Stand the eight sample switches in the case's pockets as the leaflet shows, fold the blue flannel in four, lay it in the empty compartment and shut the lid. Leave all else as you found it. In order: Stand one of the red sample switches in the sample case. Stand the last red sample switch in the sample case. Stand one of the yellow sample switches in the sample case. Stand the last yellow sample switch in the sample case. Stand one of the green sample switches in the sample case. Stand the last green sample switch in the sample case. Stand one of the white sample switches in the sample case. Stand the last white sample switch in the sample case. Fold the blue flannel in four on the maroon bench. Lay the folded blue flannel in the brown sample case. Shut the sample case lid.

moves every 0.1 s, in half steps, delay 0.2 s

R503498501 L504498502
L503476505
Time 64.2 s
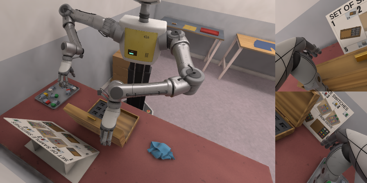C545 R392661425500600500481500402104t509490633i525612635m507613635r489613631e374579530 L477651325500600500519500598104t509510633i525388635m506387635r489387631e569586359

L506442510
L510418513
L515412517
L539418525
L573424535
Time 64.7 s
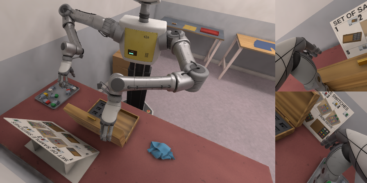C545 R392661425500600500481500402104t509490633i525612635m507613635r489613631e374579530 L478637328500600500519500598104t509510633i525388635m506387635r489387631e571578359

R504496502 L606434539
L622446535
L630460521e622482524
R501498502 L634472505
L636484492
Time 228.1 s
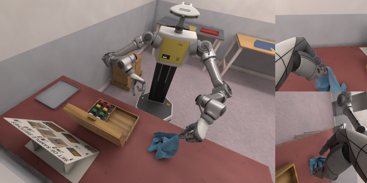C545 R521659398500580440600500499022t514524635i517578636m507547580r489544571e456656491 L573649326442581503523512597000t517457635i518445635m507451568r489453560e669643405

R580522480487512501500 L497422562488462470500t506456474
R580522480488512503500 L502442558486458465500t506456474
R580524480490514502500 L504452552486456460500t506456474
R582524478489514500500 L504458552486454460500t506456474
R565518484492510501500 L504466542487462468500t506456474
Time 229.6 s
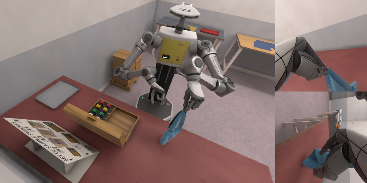C545 R551668390487571430598500482022t514524635i517578636m507547580r489544571e480676478 L574623345486594469481528594000t517456635i518445635m507451568r489453560e654625398

Lt506456474
Lt506456474
Lt506456474
L501498502t506456474
Lt506456474
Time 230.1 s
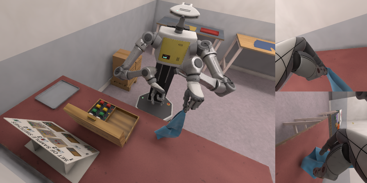C545 R551668389487571430598500482022t514524635i517578636m507547580r489544571e480676478 L574624345486594470481528594000t517456635i518445635m507451568r489453560e654625398

Lt506456474
Lt506456474
Lt506456474
Lt506456474
Lt506456474
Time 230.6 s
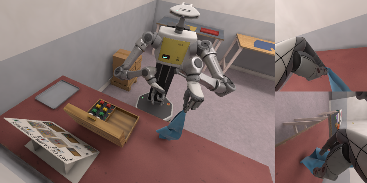C545 R551668389487571430598500482022t514524635i517578636m507547580r489544571e480676478 L574624345486594470481528594000t517456635i518445635m507451568r489453560e654625398

Lt506456474
Lt506456474
Lt506456474
Lt506456474
Lt506456474
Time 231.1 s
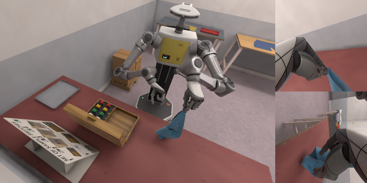C545 R551668389487571430598500482022t514524635i517578636m507547580r489544571e480676478 L574624345486594470481528594000t517456635i518445635m507451568r489453560e654625398

Lt506456474
Lt506456474
Lt506456474
Lt506456474
Lt506456474
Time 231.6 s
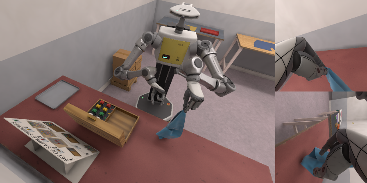C545 R551668389487571430598500482022t514524635i517578636m507547580r489544571e480676478 L574624345486594470481528594000t517456635i518445635m507451568r489453560e654625398

Lt506456474
Lt506456474
Lt506456474
Lt506456474
Lt506456474
Lt506456474
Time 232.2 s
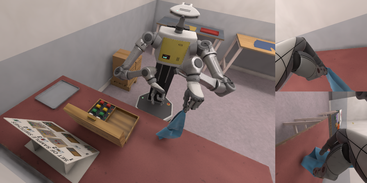C545 R551668389487571430598500482022t514524635i517578636m507547580r489544571e480676478 L574624345486594470481528594000t517456635i518445635m507451568r489453560e654625398

Lt506456474
Lt506456474
Lt506456474
Lt506456474
Lt506456474
